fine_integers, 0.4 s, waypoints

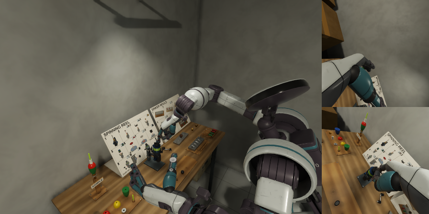R 636 132 203, -12 -12 -99, 88 44 -16, 0, tips 44 96 117, 35 135 150, 7 49 80. L 452 529 409, 69 -72 12, -72 -65 24, 119, tips 21 14 152, 30 -130 154, 6 -130 154. Base. Camera 169 866 817, 54 -73 -41, -81 -58 -3
63645,13218,20334,-16223,-26268,2589,0,4436,9614,11689,3548,13479,15012,739,4941,8048,45170,52943,40896,16278,-4749,16584,11900,2148,1358,15192,2990,-12971,15356,580,-13019,15446,0,0,0

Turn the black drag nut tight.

63608,13125,20434,-16223,-26268,2589,0,4435,9609,11683,4564,12816,15179,747,4940,8099,45044,53073,40883,16264,-4745,16592,11900,2135,1349,15194,2995,-12955,15362,580,-13005,15449,-13,10,6
